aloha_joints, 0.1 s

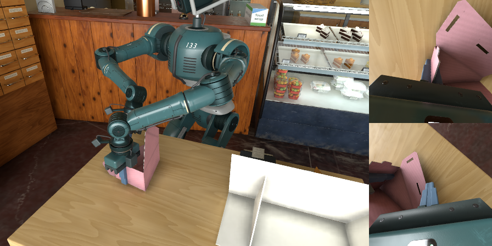R joints 85 2 -99 86 -119 72 100, 493 94 32, 40 12 -91, -14 -97 -19, 0. L joints 94 29 -114 67 -78 72 -39, 573 217 13, 0 0 -100, -96 -27 0, 2. Torso joints 328. Base. Camera 883 777 602, -62 -60 -51, -71 70 4
[1.637, 0.514, -1.985, 1.176, -1.364, 1.249, -0.678, 0.01, 1.476, 0.043, -1.722, 1.494, -2.073, 1.260, 1.745, 0.00, 0.328, 0.000, 0.000, 0.000]

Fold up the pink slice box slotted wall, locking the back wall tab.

[1.636, 0.519, -1.990, 1.191, -1.379, 1.227, -0.657, 0.04, 1.501, 0.040, -1.744, 1.586, -2.217, 1.276, 1.902, 0.00, 0.328, 0.000, 0.000, 0.000]
